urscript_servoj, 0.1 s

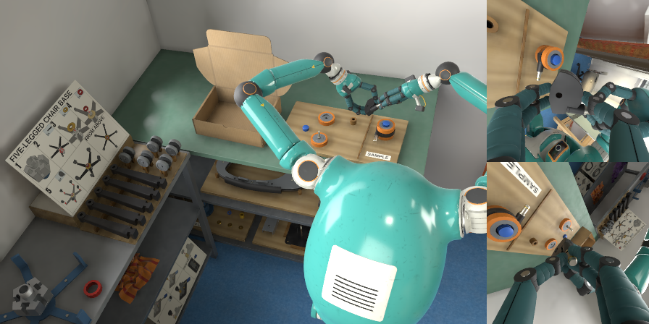R joints 115 43 -56 93 119 -62 -70, 462 141 220, -22 76 -61, -71 31 64, 0, tips 0 -8 145, 12 9 147, -12 6 146. L joints -23 120 60 108 -32 55 -46, 471 189 193, 12 -70 -70, 29 -65 70, 41, tips 0 27 145, 12 -31 146, -12 -32 147. Torso joints 339. Base. Camera -856 -173 1431, 55 39 -74, 46 -88 -12
servoj([2.0087, 0.7491, -0.9822, 1.6171, 2.0719, -1.0823, -1.2138]) # right
rq_move(255) # right
set_thumb([0.000, -0.008, 0.145]) # right
set_index([0.012, 0.009, 0.147]) # right
set_middle([-0.012, 0.006, 0.146]) # right
servoj([-0.3947, 2.0938, 1.0470, 1.8830, -0.5579, 0.9594, -0.8038]) # left
rq_move(172) # left
set_thumb([0.000, 0.027, 0.145]) # left
set_index([0.012, -0.031, 0.146]) # left
set_middle([-0.012, -0.032, 0.147]) # left
set_torso([0.339])
set_base([0.000, 0.000, 0.0000])

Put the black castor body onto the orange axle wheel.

servoj([2.0054, 0.7459, -0.9842, 1.6205, 2.0662, -1.0768, -1.2111]) # right
rq_move(231) # right
set_thumb([0.000, -0.019, 0.145]) # right
set_index([0.012, 0.019, 0.147]) # right
set_middle([-0.012, 0.017, 0.146]) # right
servoj([-0.3969, 2.0908, 1.0459, 1.8814, -0.5569, 0.9617, -0.8086]) # left
rq_move(201) # left
set_thumb([0.000, 0.004, 0.136]) # left
set_index([0.012, -0.011, 0.142]) # left
set_middle([-0.012, -0.013, 0.142]) # left
set_base([0.000, 0.000, 0.0005])
